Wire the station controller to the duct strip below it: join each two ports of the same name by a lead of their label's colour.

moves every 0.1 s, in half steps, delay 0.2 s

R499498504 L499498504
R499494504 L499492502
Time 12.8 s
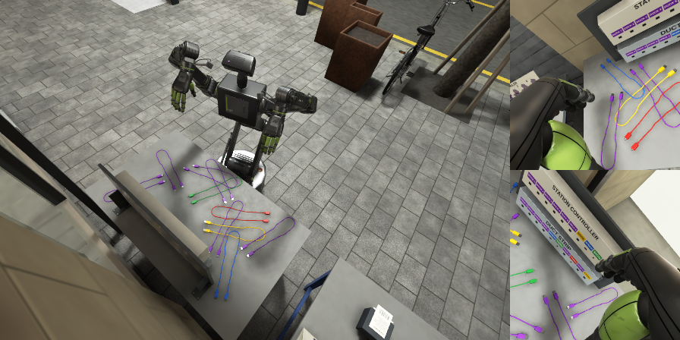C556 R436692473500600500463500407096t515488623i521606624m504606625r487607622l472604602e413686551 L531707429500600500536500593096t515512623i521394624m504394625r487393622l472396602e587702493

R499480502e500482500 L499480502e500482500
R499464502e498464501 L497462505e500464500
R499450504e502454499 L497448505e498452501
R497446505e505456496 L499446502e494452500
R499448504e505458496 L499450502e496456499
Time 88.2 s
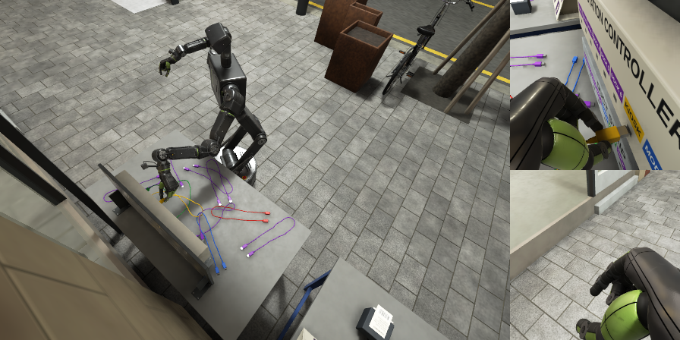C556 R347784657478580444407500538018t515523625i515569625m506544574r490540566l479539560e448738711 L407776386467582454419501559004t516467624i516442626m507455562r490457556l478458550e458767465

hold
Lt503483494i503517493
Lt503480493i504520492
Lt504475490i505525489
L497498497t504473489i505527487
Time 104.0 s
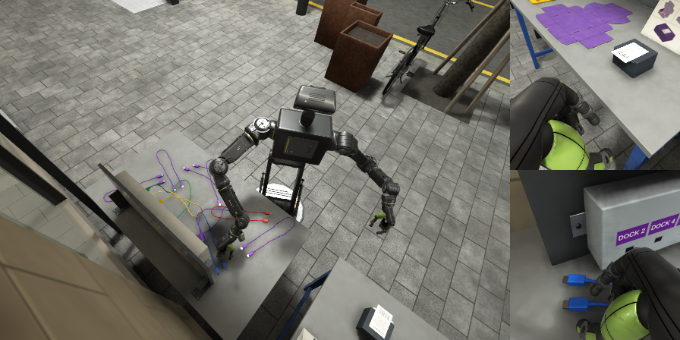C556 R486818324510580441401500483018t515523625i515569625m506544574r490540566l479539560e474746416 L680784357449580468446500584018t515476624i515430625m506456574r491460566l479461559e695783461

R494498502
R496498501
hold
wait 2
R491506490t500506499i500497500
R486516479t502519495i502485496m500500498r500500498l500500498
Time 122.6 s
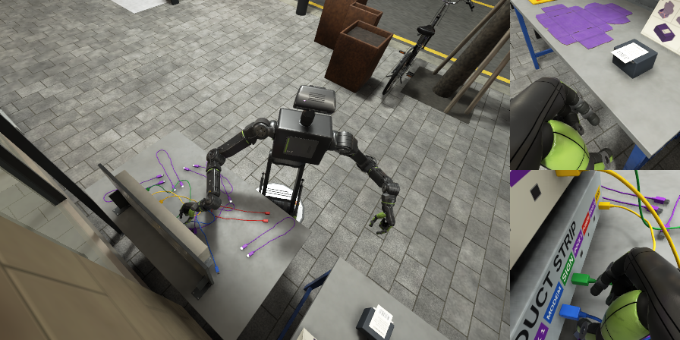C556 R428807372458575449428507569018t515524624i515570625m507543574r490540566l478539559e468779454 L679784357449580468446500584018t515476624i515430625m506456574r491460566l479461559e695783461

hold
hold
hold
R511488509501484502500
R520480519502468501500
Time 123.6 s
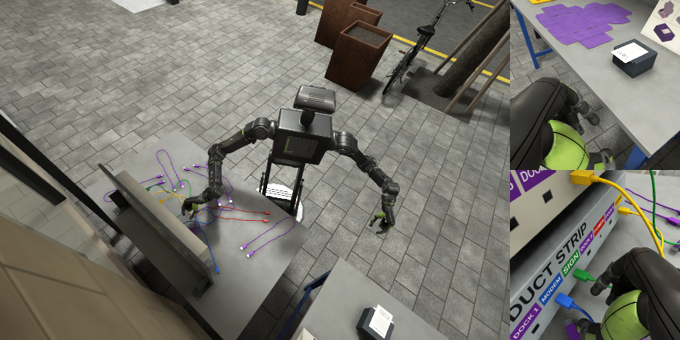C556 R435802377476576439409505542018t515524624i515570625m507543574r490540566l478539559e465778470 L679784358449580468446500584018t515476624i515430625m506456574r491460566l479461559e695783461

R524476520502460499500
R524476520502462501500
R522476521502462501500
R524476518502460501500
R523476516501460502500
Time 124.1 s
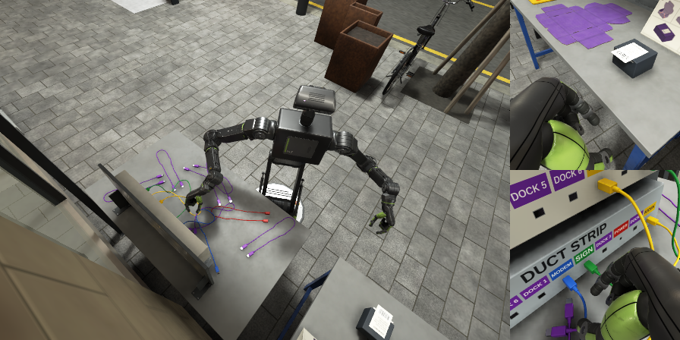C556 R441796381496577436401503511018t515524624i515570625m507543574r490540566l478539559e459768483 L679784357449580468446500584018t515476624i515430625m506456574r491460566l479461559e695783461

R524474518501462502500
R524476518501462502500
R523476516501460504500
R523476516501462504500
R523476516501462502500
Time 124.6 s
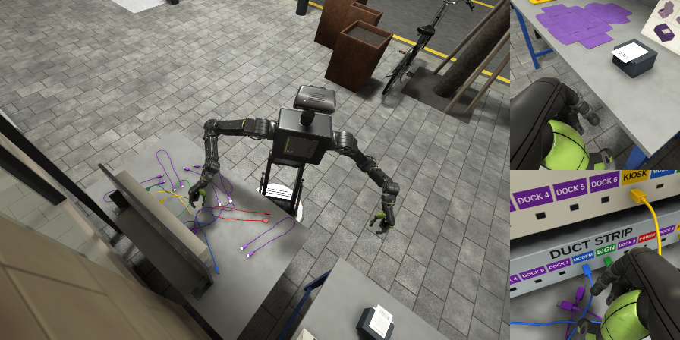C556 R449790387519578441404501471018t515524624i515570625m507543574r490540566l478539559e460760499 L679784358449580468446500584018t515476624i515430625m506456574r491460566l479461559e695783461

R523476516501460502500
R523476516501462504500
R523478516501466504500e501478518
R517486510501478502500
hold
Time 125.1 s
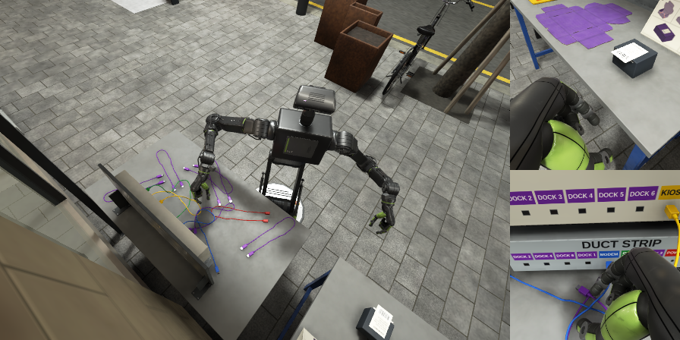C556 R456784392536580451420499440018t515524624i515570625m507543574r490540566l478539559e461755506 L679784358449580468446500584018t515476624i515430625m506456574r491460566l479461559e695783461

hold
hold
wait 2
R499500498
hold
hold
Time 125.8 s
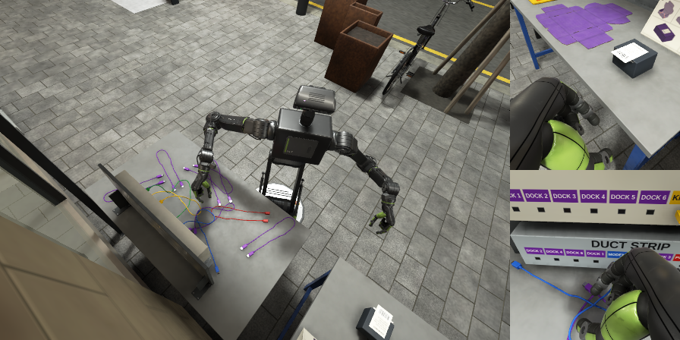C556 R457784392537580453422499437018t515524624i515570625m507543574r490540566l478539559e461755507 L679784358449580468446500584018t515476624i515430625m506456574r491460566l479461559e695783461

hold
B500497497
B498490486
B496479472
R492502502 B494468457
B492458445
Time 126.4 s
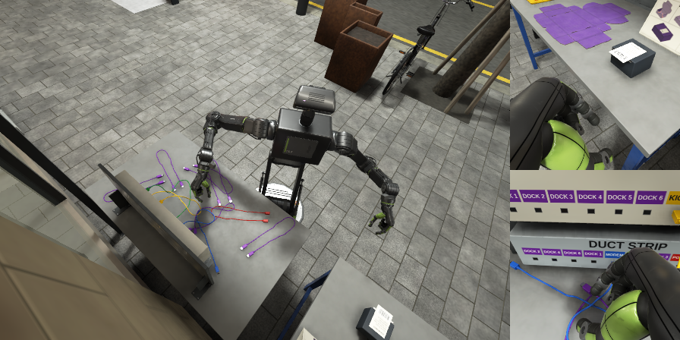C556 R454783396536580452420499439018t515524624i515570625m507543574r490540566l478539559e458755513 L675784355448580469448499585018t515476624i515430625m506456574r491460566l479461559e691783458

B490451435
B489447429
B489446427
B489447428
B489449431
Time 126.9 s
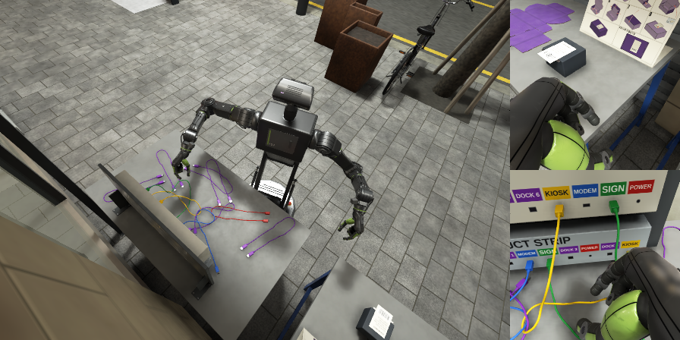C556 R415784437525580445409500459018t515524624i515570625m507543574r490540566l478539559e447755552 L622784349443580481469500595018t515476624i515430625m506456574r491460566l479461559e660783444

B490454438
B492461448
B495471461
B497481474
B499492488
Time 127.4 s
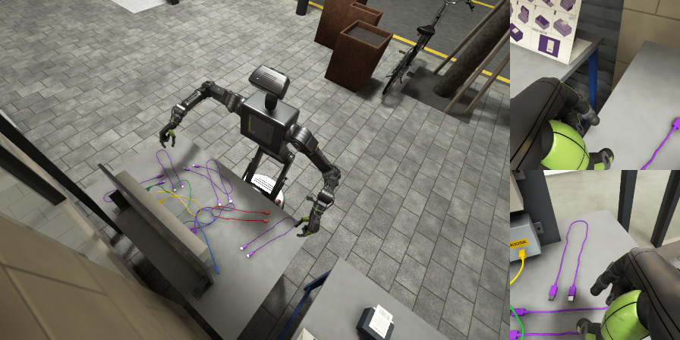C556 R388784487512580441402500480018t515524624i515570625m507543574r490540566l478539559e446755589 L570783354441580495491500600018t515476624i515430625m506456574r491460566l479461559e631783438

B502494491
B506488481
B509477465
B512467451
B514458440
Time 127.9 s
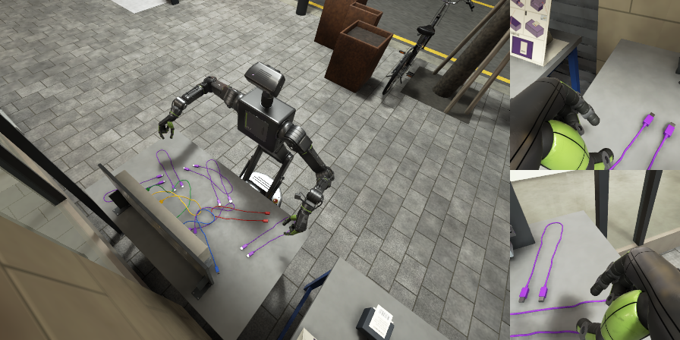C556 R384783500506580441401499487018t515524624i515570625m507543574r490540566l478539559e446755598 L556784354439580499498499600018t515476624i515430625m506456574r491460566l479461559e619783434

B516452433
B516449427
B516450426
B516452428
B515454432
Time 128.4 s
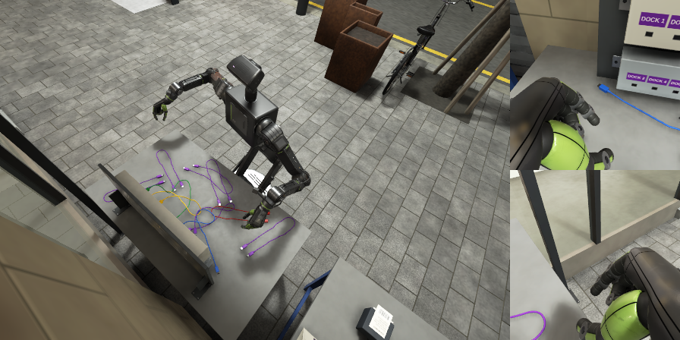C556 R365784542495580440400500509018t515524624i515570625m507543574r490540566l478539559e447755622 L502784364441580512519500598018t515476624i515430625m506456574r491460566l479461559e585783427

B513459440
B511467451
B509476464
B506486478
hold
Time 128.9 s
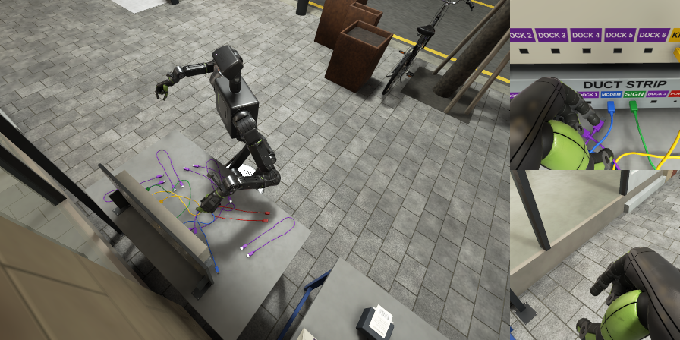C556 R356784595480580443406500533018t515524624i515570625m507543574r490540566l478539559e457755652 L444783388446580526543500590018t515476624i515430625m506456574r491460566l479461559e540783428

hold
hold
hold
hold
hold
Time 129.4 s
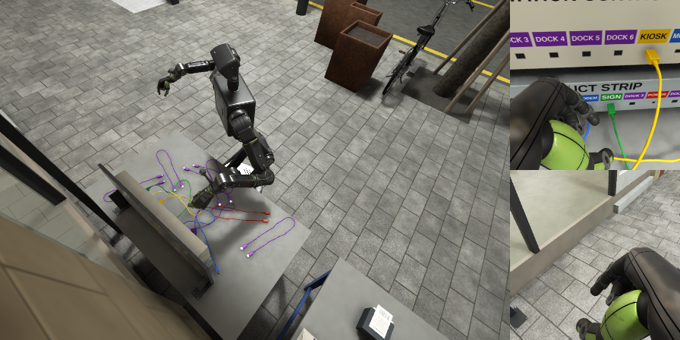C556 R357783598478580444406499535018t515524624i515570625m507543574r490540566l478539559e458755654 L441784389446580527545500589018t515476624i515430625m506456574r491460566l479461559e538783428

hold
hold
hold
L526504472500490500500t500495500i500504500
L552506446500478500500
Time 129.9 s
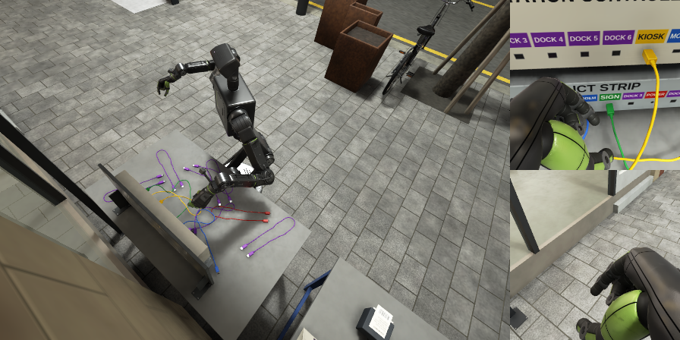C556 R357784599478580444406499535018t515524624i515570625m507543574r490540566l478539559e458755654 L440784390446580527545500589018t515476624i515430625m506456574r491460566l479461559e537783428

L568510430500472500500i500504500
L572512424500470500500t500496500i500505500
L573516420500468500500t500496500
L571516418499468498500t500496500i500505500
L568518417499468498500t500496500i500505500
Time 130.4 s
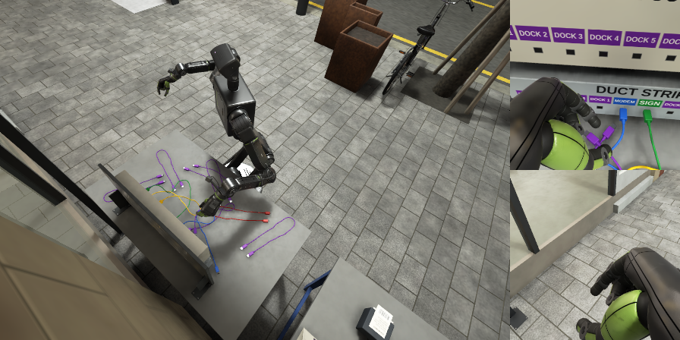C556 R357784599478580444406499535018t515524624i515570625m507543574r490540566l478539559e458755654 L455786374441580515525500597010t515470624i515435625m506456574r491460566l479461559e541785434

L566520416500468500500t500496500i501505500
L564524416500468500500t500496500i501505500
L560526415499468498500t500498500i500502500
L555530412499468498500t501489496i502511496m500500499r500500499l500500499e489494482
L548534412500468500500t500498500i500501500m499500500r500500501l500500501e483494478
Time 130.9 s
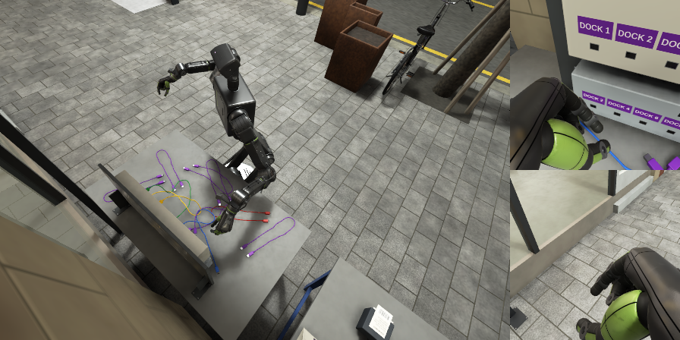C556 R357784599478580444406499535018t515524624i515570625m507543574r490540566l478539559e458755654 L473792350440580498496499600000t515464624i516442626m506456574r491460566l479461559e540785433

L540542412500468500500t501490497i502510497m500500499r500500499l500500499e474496474
L530550413498470499500t501490496i502510496m500500497r500500497l500500497
L510560416498472499500t499503501i499498501m500500501r499500500l500500501
L490564426499476498500l500500502
L475558447499486498500m500500502r500500502l500500502
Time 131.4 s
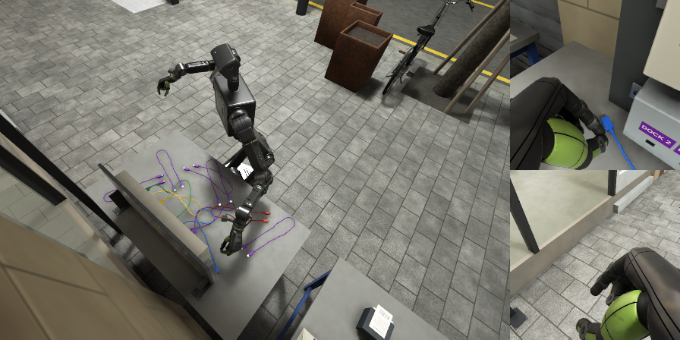C556 R357784599478580444406499535018t515524624i515570625m507543574r490540566l478539559e458755654 L484803326443580481468499595000t516459623i518448624m506456572r491460564l479461557e532784426

L468546465t500501501
L477526485i500499500
L491506496
hold
hold
